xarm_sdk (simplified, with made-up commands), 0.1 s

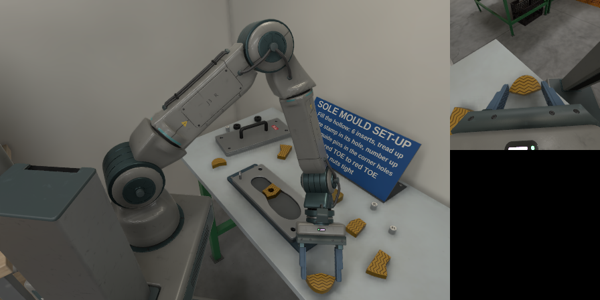R 45 -413 39, -71 -5 -71, -6 100 0, 68. Base. Camera -366 -316 711, 78 20 -59, 18 -98 -9
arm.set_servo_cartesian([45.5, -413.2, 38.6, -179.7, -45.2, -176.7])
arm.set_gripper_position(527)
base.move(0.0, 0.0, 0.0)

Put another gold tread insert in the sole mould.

arm.set_servo_cartesian([76.9, -400.7, 65.4, -180.0, -45.6, -170.5])
arm.set_gripper_position(481)
base.move(-0.1, 0.0, 0.0)
